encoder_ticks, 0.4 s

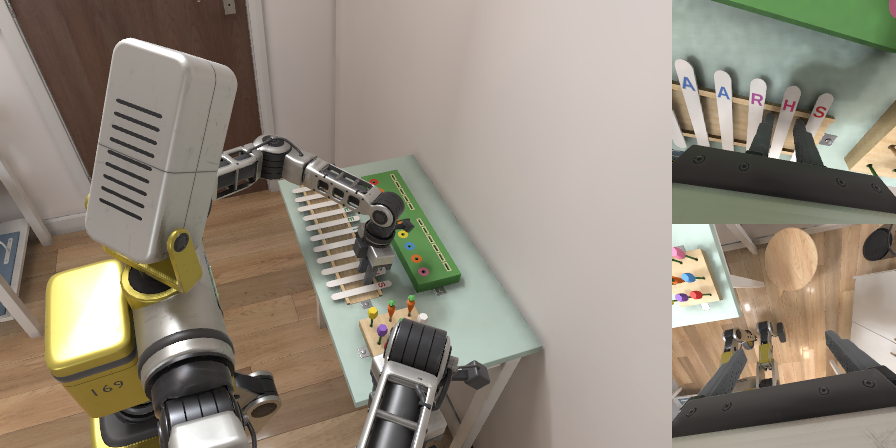R joints -11 114 34 128 122 -91 48, 298 -286 261, 0 0 -100, 0 -100 0, 110. L joints 74 32 -86 85 84 -91 49, 454 148 18, -18 1 -98, -7 -100 0, 28. Torso joints 353. Base. Camera 114 -502 947, 26 64 -72, 93 -37 1
1918,3349,2439,3502,3435,1011,2594,110,2890,2411,1072,3014,3008,1009,2605,28,353,0,0,2048

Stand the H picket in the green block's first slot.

1918,3349,2439,3502,3435,1011,2595,110,2890,2411,1072,3015,3008,1009,2605,0,353,0,0,2048
